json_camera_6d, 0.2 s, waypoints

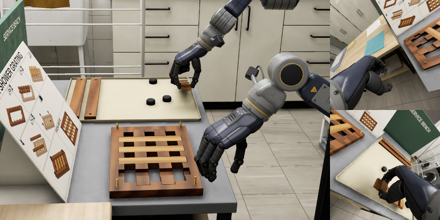R 69 -86 1652, -2 91 41, -100 1 -7, 28, tips 15 26 124, 24 68 125, 6 68 125, -10 41 58, -21 40 53. L 114 119 1018, -2 91 41, 98 -8 21, 41, tips 15 -19 124, 21 -75 125, 4 -74 125, -12 -75 122, -27 -78 109. Base. Camera 1545, 2 -91 -41
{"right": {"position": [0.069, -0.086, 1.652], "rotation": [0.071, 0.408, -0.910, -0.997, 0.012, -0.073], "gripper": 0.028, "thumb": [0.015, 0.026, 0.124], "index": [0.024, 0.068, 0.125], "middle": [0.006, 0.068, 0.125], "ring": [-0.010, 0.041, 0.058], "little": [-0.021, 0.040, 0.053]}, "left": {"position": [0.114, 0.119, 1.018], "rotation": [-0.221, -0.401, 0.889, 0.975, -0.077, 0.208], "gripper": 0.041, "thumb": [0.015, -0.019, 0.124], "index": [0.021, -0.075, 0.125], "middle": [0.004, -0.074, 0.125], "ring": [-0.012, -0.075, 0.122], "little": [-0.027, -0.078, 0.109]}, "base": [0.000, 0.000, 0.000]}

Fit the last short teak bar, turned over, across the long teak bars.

{"right": {"position": [0.069, -0.086, 1.652], "rotation": [0.071, 0.409, -0.910, -0.997, 0.012, -0.073], "gripper": 0.013, "thumb": [0.016, 0.037, 0.122], "index": [0.023, 0.063, 0.124], "middle": [0.006, 0.063, 0.123], "ring": [-0.010, 0.042, 0.056], "little": [-0.021, 0.040, 0.053]}, "left": {"position": [0.114, 0.119, 1.018], "rotation": [-0.221, -0.402, 0.889, 0.975, -0.076, 0.208], "gripper": 0.054, "thumb": [0.015, 0.000, 0.126], "index": [0.018, -0.095, 0.126], "middle": [0.005, -0.051, 0.103], "ring": [-0.012, -0.054, 0.107], "little": [-0.025, -0.061, 0.104]}, "base": [0.000, 0.000, 0.000]}
